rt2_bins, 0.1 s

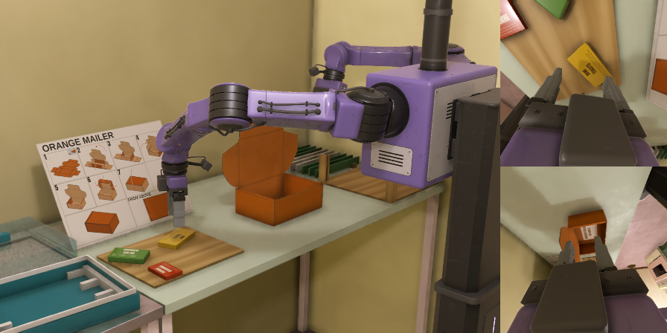R 555 -247 1078, 0 34 -94, -100 0 0, 40. L 559 371 907, 0 -1 -100, 86 -52 0, 79. Base. Camera -733 1466 1554, 65 -70 -29, -73 -69 1

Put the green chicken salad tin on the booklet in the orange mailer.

0 128 128 128 128 128 128 146 130 150 124 126 128 112 41 128 128 128
